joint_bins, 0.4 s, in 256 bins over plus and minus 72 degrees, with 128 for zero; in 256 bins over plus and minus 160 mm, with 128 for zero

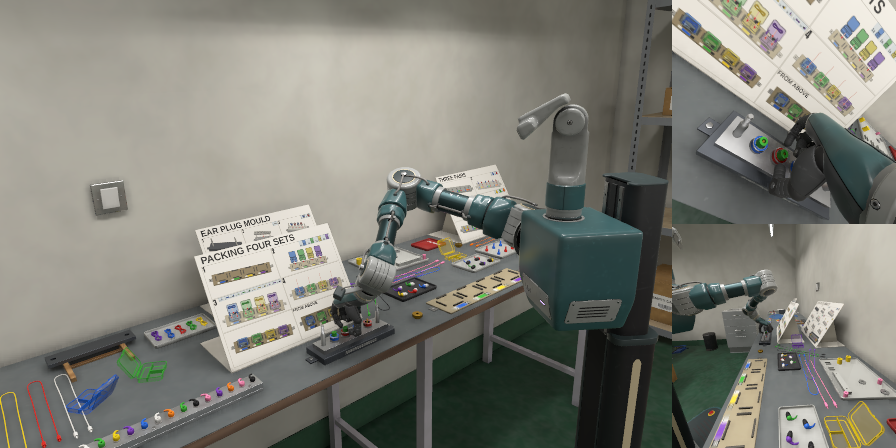R joints 107 38 -125 115 62 -89 134, 518 -180 39, 3 -3 -100, 58 -81 4, 18, tips 18 23 107, 18 67 108, 7 44 69, -10 41 62, -21 40 55. Torso joints 605. Base. Camera 542 991 668, -1 -96 -27, -100 2 -5

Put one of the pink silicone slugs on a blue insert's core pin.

129 129 129 129 129 127 127 36 127 131 128 128 128 128 127 127 130 128 128 129 128 128 129 128 128 128 128
